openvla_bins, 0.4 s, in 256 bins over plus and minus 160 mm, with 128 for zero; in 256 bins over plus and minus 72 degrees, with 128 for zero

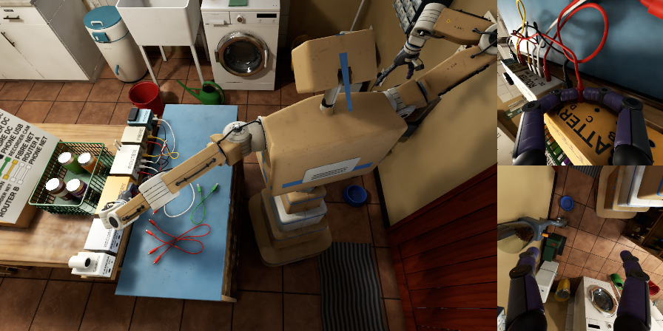R 619 -368 1101, 3 48 88, -97 23 -9, 126, tips 0 -74 146, 0 74 147. L -492 119 1126, -6 -25 97, -2 97 25, 6, tips 0 12 130, 0 -10 131. Base. Camera 1077, -3 -48 -88

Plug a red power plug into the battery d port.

127 128 128 128 128 128 255 128 128 128 128 128 128 137 131 107 118 128 128 31 128 133 129 128 122 129 128 128 128
